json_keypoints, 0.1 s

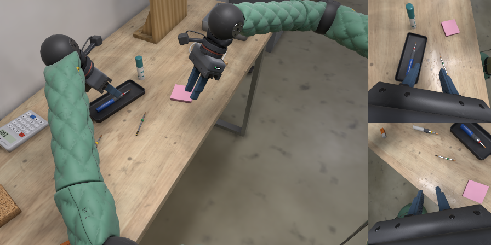R 720 62 158, 16 44 -89, 86 -51 -10, 30. L 937 179 131, -5 -50 -86, -100 10 0, 50. Camera 338 586 735, 42 -53 -74, -79 -62 0
{"right": {"points": [701.8, 10.1, 264.6, 698.9, 75.2, 160.8, 742.0, 49.7, 155.8]}, "left": {"points": [943.3, 239.4, 234.4, 902.3, 182.2, 131.2, 971.6, 175.4, 130.9]}}

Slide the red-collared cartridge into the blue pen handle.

{"done": true}
